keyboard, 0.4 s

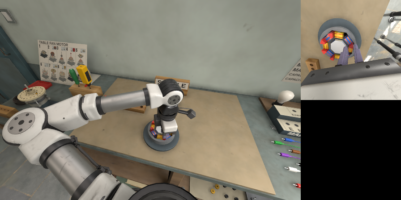R 59 456 289, 0 100 1, 15 1 -99, 18. Base. Head 14 43. Camera 552, 0 68 74, 100 0 0

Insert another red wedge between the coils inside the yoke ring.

> a35 r30 w31 e2 z12
